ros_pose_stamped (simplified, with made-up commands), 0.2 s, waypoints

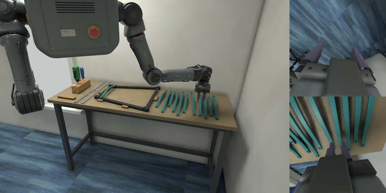R 22 -731 86, 0 0 -100, -62 -79 0, 23. L 262 298 134, 0 0 -100, 0 -100 0, 94. Base. Camera -870 46 641, 84 -34 -42, -38 -93 0
right_pose: {position: {x: 0.0215, y: -0.7315, z: 0.0863}, orientation: {x: 0.945, y: -0.327, z: 0.001, w: 0.001}}
right_gripper: {position: 0.0234}
left_pose: {position: {x: 0.2617, y: 0.2982, z: 0.1343}, orientation: {x: -1.000, y: 0.000, z: -0.001, w: 0.001}}
left_gripper: {position: 0.0940}
base: {forward: 0.0000, left: 0.0000, turn_left: 0.000}

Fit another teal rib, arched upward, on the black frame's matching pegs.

right_pose: {position: {x: 0.0190, y: -0.7360, z: 0.0884}, orientation: {x: 0.945, y: -0.327, z: 0.001, w: 0.002}}
left_pose: {position: {x: 0.2591, y: 0.2942, z: 0.1328}, orientation: {x: -1.000, y: 0.000, z: 0.000, w: 0.000}}
base: {forward: -0.0226, left: -0.0302, turn_left: 0.002}
